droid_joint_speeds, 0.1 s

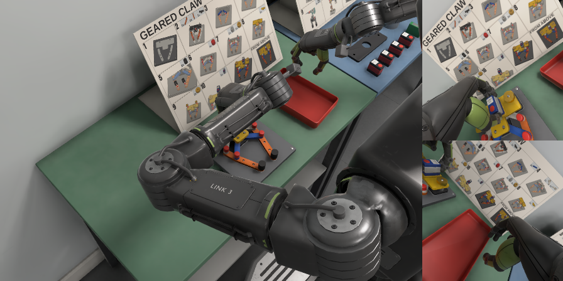R joints 99 76 -123 125 47 -42 53, 418 -284 77, -1 0 -100, 96 27 -1, 35, tips 15 22 124, 24 72 125, 6 72 125, -10 40 66, -21 39 59. L joints 68 17 -89 110 31 -93 91, 443 -19 76, 2 0 -100, -100 0 -2, 34, tips 15 -22 124, 23 -71 125, 6 -71 125, -10 -43 56, -22 -42 50. Torso joints 380. Base. Camera 16 492 915, 40 -40 -82, -70 -71 0

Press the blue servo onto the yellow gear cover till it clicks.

[0.00, 0.00, 0.00, -0.01, 0.00, 0.00, 0.00, 0.64, 0.000, 0.000, 0.000, 0.000, 0.000, 0.000, 0.000, 0.000, 0.000, 0.000, 0.000, 0.000, 0.000, 0.000, 0.000, 0.01, 0.00, 0.01, 0.00, 0.02, -0.01, -0.01, 0.80, 0.000, 0.000, 0.000, 0.000, 0.000, 0.000, 0.000, 0.000, 0.000, 0.000, 0.000, 0.000, 0.000, 0.000, 0.000, 0.000, 0.000, 0.000, 0.00]
